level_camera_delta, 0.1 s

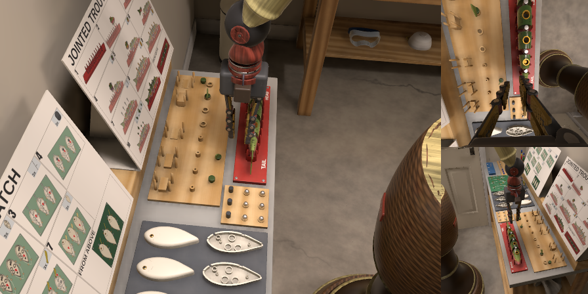R 61 751 699, 1 100 0, 99 -1 -10, 23. Base. Camera 852, 2 76 65, 100 -2 0

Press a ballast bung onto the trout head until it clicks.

R467518464500500500500 B500500500
